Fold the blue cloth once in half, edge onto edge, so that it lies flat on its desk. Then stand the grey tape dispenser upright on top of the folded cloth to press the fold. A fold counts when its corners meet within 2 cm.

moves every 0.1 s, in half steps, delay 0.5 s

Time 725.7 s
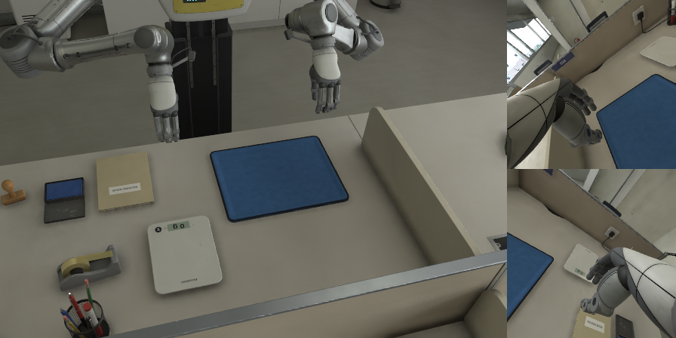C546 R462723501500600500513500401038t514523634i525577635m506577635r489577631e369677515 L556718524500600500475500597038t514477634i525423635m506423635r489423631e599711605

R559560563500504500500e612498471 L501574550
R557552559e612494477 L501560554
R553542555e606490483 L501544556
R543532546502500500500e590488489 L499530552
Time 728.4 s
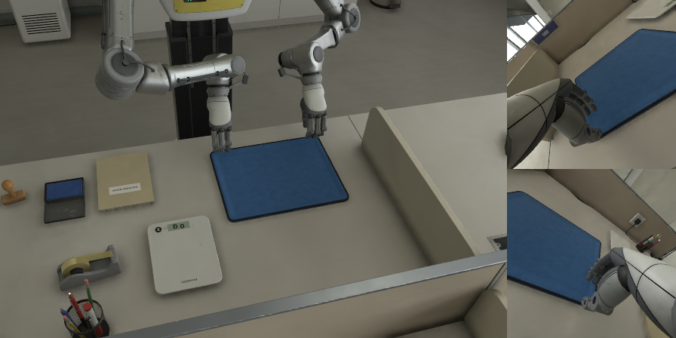C546 R490762529500600500508500400035t514526634i525576636m506576635r489577631e428678503 L556762547500600500474500597035t514475634i525424635m506424635r489423631e589718651

hold
hold
hold
L498500502
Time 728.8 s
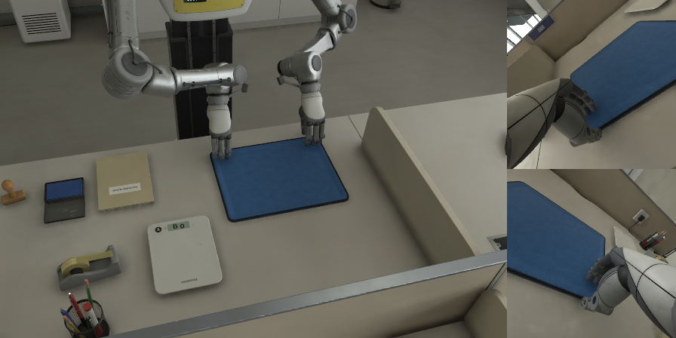C546 R490767530500600500508500400035t514526634i525576636m506576635r489577631e431678503 L556768547500600500474500597035t514475634i525424635m506424635r489423631e587719652

R498500500 L498502502
L498506500
R498502502 L498506500
L498506502
L498506502i500499501
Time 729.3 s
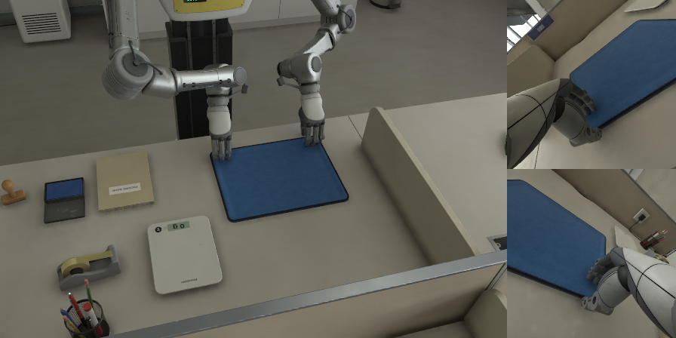C546 R490768530500600500508500400035t514526634i525576636m506576635r489577631e431678503 L556768547500600500474500597035t514475634i525424635m506424635r489423631e587719652

R498500500t501504500i500495500m500497500r500496500 Lt501497500i500502501m500502501r500504500
R498500496t501505500i500493500m500495500r500495500 L500504498t501495500i500503500m500504500r500505500
R498500494t501505500i500493499r500495500 L500504496i500505500r500505500
R500500494t501504500i500493499m500495500r500495500 L500506496t501496500i500505500m500504500r500505500
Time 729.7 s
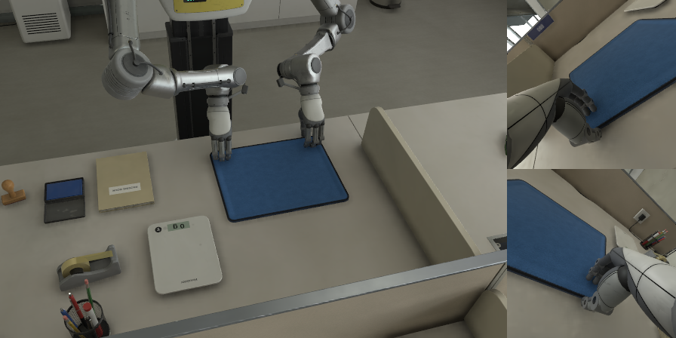C546 R490768530500600500508500400035t514526634i525576636m506576635r489577631e431679504 L556769547500600499474500597034t514475634i525425635m506424635r489423631e587719652

R500502494t501504500i500494500m500495500r500495500 L500504496t501496500m500503500r500505500
R498502494t501504500m500496500r500495500 L500504498i500504500m500503501r500505500
R498500494t501504500i500495500m500496500r500495500 L500502496t501497500i500504500m500503501r500505500
R498502494t501504500i500494500m500496500r500495500 L500504496t501497500i500504500m500503501r500505500
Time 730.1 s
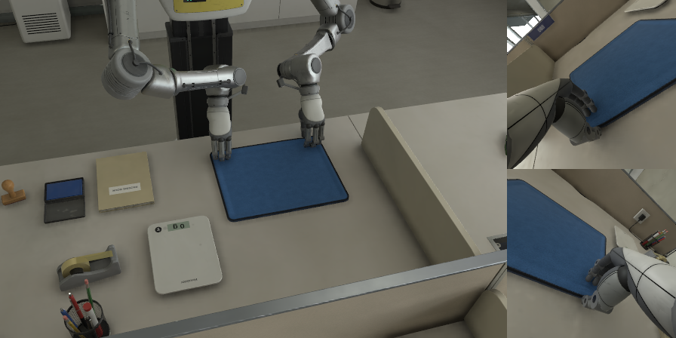C546 R490768529500600500508500400024t515531634i525570635m506572635r489572631e431678503 L556769546500600499474501597025t515470634i524429635m506429634r489428631e587719651

R498502494t501504500i500494500m500496500r500495500 L500504496t501496500i500504500m500504500r500505500
R498502494t501504500i500494500m500496501r500495500 L500504496i500504500m500504500r500505500
R498504496t501504500i500494500m500496501r500495500 L500504496t501496500i500504500m500504500r500505500
R498502496t501505500i500494499m500496500r500495500 L500504496t501496500i500504500m500504500r500505500
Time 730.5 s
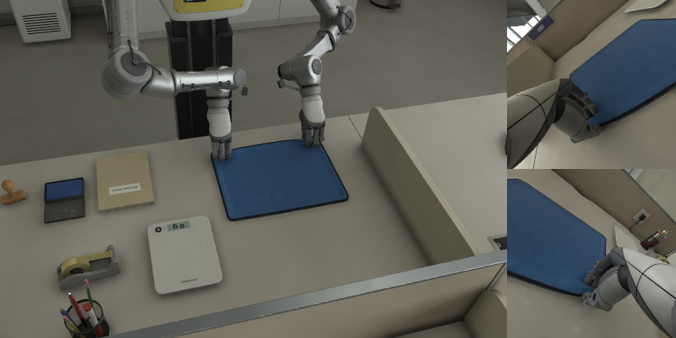C546 R490768527500600500508500400013t516535634i525563636m506566635r489565631e430678503 L557769545500600499474501597017t516467634i524434635m506433635r489435631e587719650

R498502496t501505500i500494499m500495500r500494500 L500504496t501495500i501504501m500504501r500505500
R500504496t501507499m500495500r500494500 L500504498t501493500i501504501m500504501r500506500
Rt501503499m500496500r500495500 Lt501493499i500504500m500504500r500505500
Ri499498500m500495500 Lt501492499i500505499m500505500
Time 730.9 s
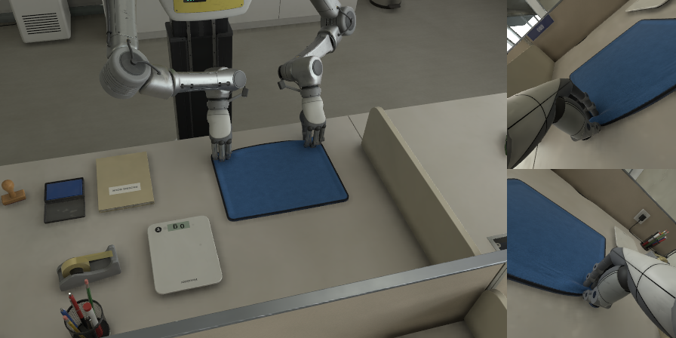C546 R490769526500600500508500400004t516538635i525557636m506560635r489559632e430677503 L557769544500600499474500597010t516464634i524438635m506438635r489440632e587720649

Rt501509498i499496499m500499500 Lt501497499i500506499m500506500
Rt502515496i498493497m500499499 Lt501493498i500502499m500501499
Rt502520494i497490496m500498498 Lt502486496i498505498m500503498
Rt502520494 Lt502480494i498508497m500504497
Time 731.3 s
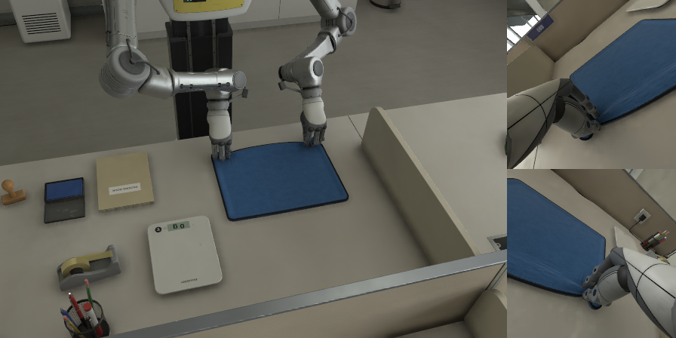C546 R490769525500600500508500400000t516538636i526553635m506555635r489553632e429677503 L557769543500600499474500597003t516462635i525444636m506442636r489447632e587720648

Rt502519494 Lt502480494i498509497
Rt502519494 Lt502481494
Rt502519494 Lt502481494
R498498498t502519494 L500500498t502481494
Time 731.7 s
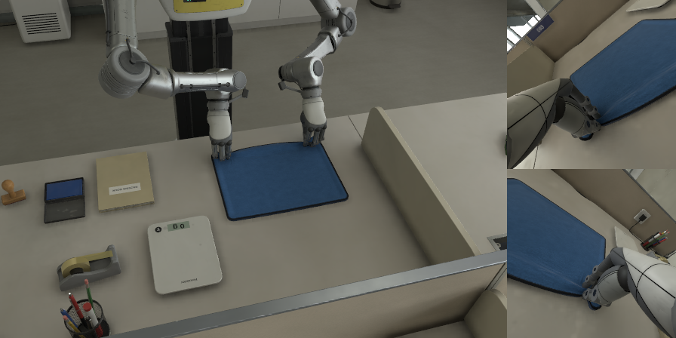C546 R490769525500600500508500400000t516539635i526554636m507555635r489551632e429677503 L557769543500600500474500597001t516462635i525445636m506443635r489448632e587720648

R500486494t502519494 L500488494t502481494
R502470486t502519494 L502470486t502481493
R504450478t502519494 L504450478t502481494
R506440466500498500500t502519494 L508438466t502481494
R508436456500494500500t502519494m499496498 L510436456t502481494
